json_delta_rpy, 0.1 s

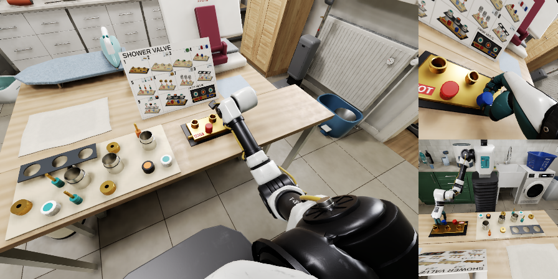R 540 -399 59, 0 1 -100, 94 -34 0, 24, tips 15 28 124, 24 67 125, 5 66 125, -10 40 60, -21 39 55. Base. Camera 80 -42 630, 54 -32 -78, -48 -88 2

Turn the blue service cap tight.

{"arm": {"position": {"x": 0.5, "y": -0.1, "z": -0.1}, "rotation": {"roll": -0.1, "pitch": -0.1, "yaw": -11.0}, "grip": 0.09, "thumb": {"thumb_x": -0.6, "thumb_y": -2.0, "thumb_z": 1.5}, "index": {"index_x": 0.0, "index_y": 1.0, "index_z": 0.5}, "middle": {"middle_x": 0.4, "middle_y": 1.4, "middle_z": 0.5}, "little": {"little_x": -0.3, "little_y": 1.1, "little_z": -1.3}}}
